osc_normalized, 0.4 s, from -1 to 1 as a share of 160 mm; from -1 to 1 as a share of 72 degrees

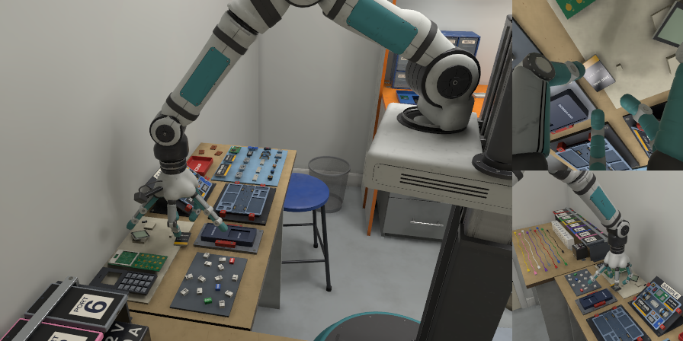R 579 252 54, -3 1 -100, 32 -95 -2, 56, tips 0 -36 146, 112 -37 129, 21 30 146, -21 29 146, -113 -37 129. Base. Camera 86 924 637, 35 -81 -47, -92 -40 0

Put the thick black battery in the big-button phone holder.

[-0.004, 0.001, -0.032, -0.002, -0.004, -0.001, 0.31, 0.000, -0.005, 0.006, 0.006, 0.000, -0.006, -0.006, -0.007, 0.000, 0.000, 0.000, 0.000, -0.013, 0.000, -0.006, 0.000, 0.000, 0.000]
